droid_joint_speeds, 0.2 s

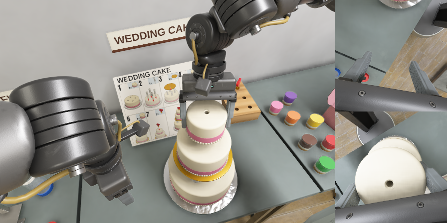R joints 130 17 -100 106 -68 51 41, 407 -65 326, -25 17 -95, 55 84 0, 95. L joints 136 28 -107 127 -69 35 98, 398 174 284, 0 0 -100, -100 4 0, 71. Torso joints 724. Base. Camera 189 139 704, 60 -29 -75, -51 -86 -8

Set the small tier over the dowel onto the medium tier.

[0.00, 0.02, -0.01, 0.01, 0.00, 0.00, -0.01, 0.16, 0.00, -0.03, 0.00, -0.02, 0.00, 0.00, 0.01, 0.35, 0.000, 0.000, 0.000, 0.00]
